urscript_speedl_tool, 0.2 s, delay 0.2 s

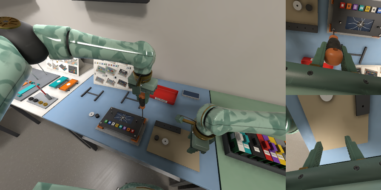R 209 473 156, 0 100 -1, 35 1 94, 52. L -1 357 316, 0 100 0, -89 0 45, 31. Base. Camera 569, 0 72 69, 100 0 0

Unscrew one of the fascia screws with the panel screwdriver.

speedl(in_tool([0.000, 0.000, 0.000, 0.00, 0.00, 0.00]), a=5) # right
rq_move(135) # right
speedl(in_tool([0.000, 0.000, 0.000, -0.01, 0.00, -2.07]), a=5) # left
rq_move(255) # left
set_base([0.000, 0.000, 0.00])
